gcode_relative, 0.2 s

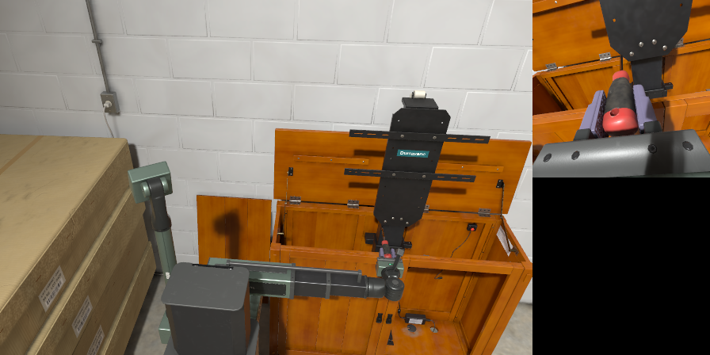R 240 -618 948, 100 1 0, 1 -100 0, 33. Base. Camera -987 -273 2097, 83 10 -55, 12 -99 0

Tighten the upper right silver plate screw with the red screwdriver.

G91 G1 X7.7 Y-44.7 Z-0.6 A0.0 B0.0 C0.0 S22.8
